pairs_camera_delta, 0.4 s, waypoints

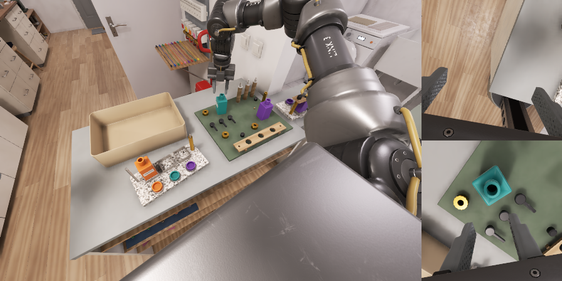R 44 -234 717, 0 58 82, 99 11 -8, 44. L -560 110 338, 0 60 80, 83 -45 34, 110. Base. Head -34 53. Camera 604, 0 -60 -80

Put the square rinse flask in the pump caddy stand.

R: position x=+12 y=-22 z=+28 rotation rx=-1.7 ry=+0.5 rz=+1.2 | L: position x=+0 y=+0 z=+0 | base forward=+0 left=+0 turn_left=+0.0
